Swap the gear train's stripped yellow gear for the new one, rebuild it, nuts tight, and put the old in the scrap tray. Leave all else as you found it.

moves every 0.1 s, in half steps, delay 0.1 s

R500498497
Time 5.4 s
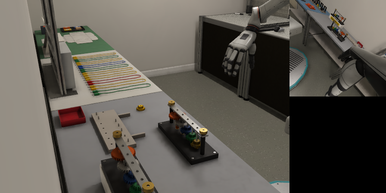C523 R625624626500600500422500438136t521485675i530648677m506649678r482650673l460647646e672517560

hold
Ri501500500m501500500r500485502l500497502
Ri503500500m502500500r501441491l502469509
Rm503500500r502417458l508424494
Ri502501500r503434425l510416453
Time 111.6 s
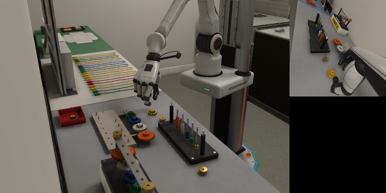C523 R504645574500600501461501408031t522530659i523603660m509562606r486557594l470556584e573511656

R500516503
hold
hold
hold
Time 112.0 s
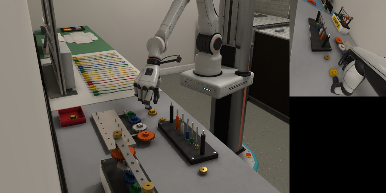C523 R505648574500600500461500408031t522530659i523603660m509562606r486557594l470556584e570512654

R497514500500494500500
R497530500500488500500
R497538500500490500500
R499534502
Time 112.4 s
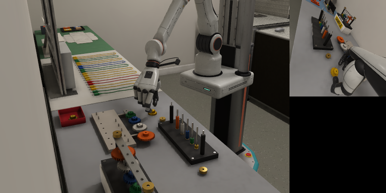C523 R504653574500600501466500406031t522530659i523603660m509562606r486557594l470556584e567513651

R500528503
R500518503
R502506501
R503504503500498500500t501500500
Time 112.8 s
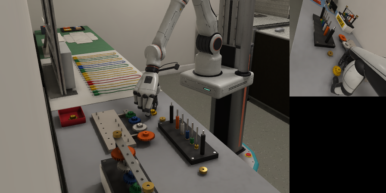C523 R504658573500600500467500406031t522530659i523603659m509562606r486557594l470556584e563515648

hold
Rt502503496i501498497
Rt501505496i501496497
Ri501496498
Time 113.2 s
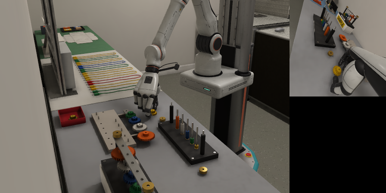C523 R504658574500600500467500405027t524533655i523600657m509562606r486557594l470556584e562515648

Rt500503500i500495500
Rt500502500i500495500
Ri501495500
Rt501505500i501495500
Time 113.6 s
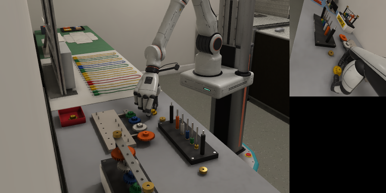C523 R504658574500600500467500405021t523536655i524595657m509562606r486557594l470556584e562515648

Rt500502499i500498499
Rt501504498i500497498m500500497r500501497l500500498
Rt501505498i501495498m500500496r500500496l501501497
R499500502500498500500t501506499m500500495r500500496l501501496
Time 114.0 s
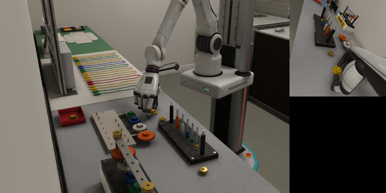C523 R504658574500600500467500405020t524536654i524594656m509562604r486557592l469556583e562515648

Ri501494498m500500496r500500496l501501496
R502500501500502500500t501507498m500500496r500501496
R502500501t501508498i501493498m500500496r500501497l500500497
Rm500501497r500501497l500500498
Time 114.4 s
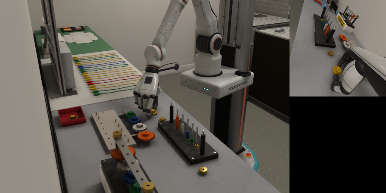C523 R504658574500600500467500405020t524537655i524594656m509562597r486558587l470557578e562515648

Rt500509497i501492497m500501497l500501498
Ri501491497r499501498l500501498
R502498501t500510497m500500498r499502498
R500494503
R499488502t501511496i502489496m500500498r500501498l501500499
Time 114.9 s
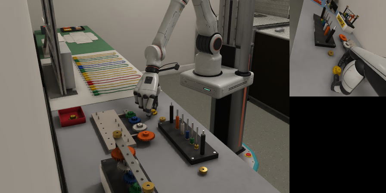C523 R504658574500600500467500405020t523537655i524594657m509563594r486560583l469558576e563515648

R500482500
R502482501t502513496i502488495m500501497r500501498l500501498
R502482501
R499484502m500501498r500501498l500501498
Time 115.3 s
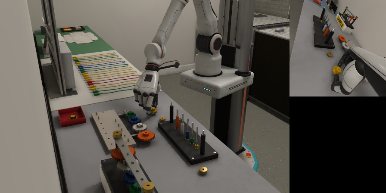C523 R504655574500600500467500405021t524537655i524594657m509563591r486560581l469559574e565514650

hold
hold
R502498501
R502498501
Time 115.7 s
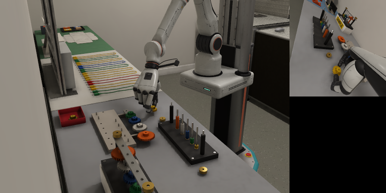C523 R504653574500600500467500405021t524537655i524594657m509564590r486561580l469559572e565513650

R502496501
R502482501
R502464501
R500448500
R503440497
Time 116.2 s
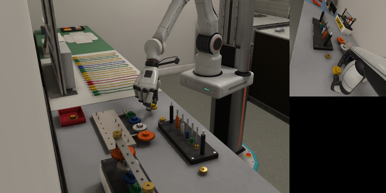C523 R504648574500600500467500405021t524537655i524594657m509564590r486561580l469559572e570512654

R508436484498502499500
R515436469
R522432451500502500500
R529432436500504500500
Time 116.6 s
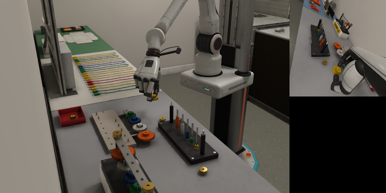C523 R506636570500600499466499406021t524537655i524594657m509564590r486561580l469559572e575510657

R533434429500504500500
R535438425500504500500
R539458421498504499500
R541476412498506499500
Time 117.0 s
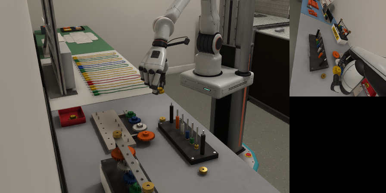C523 R514620552499600500463500407021t524537655i524594657m509564590r486561580l469559572e579510657

R544492409498506499500
R545496407498504499500
R545498407497504500500
R545498407497506500500
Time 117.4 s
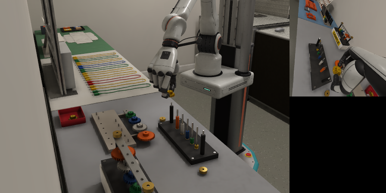C523 R523619532500600501460501409021t524537655i524594657m509564590r486561580l469559572e577512646

R545498407497506500500
R544498409497506500500
R544498409497506500500
R545500410
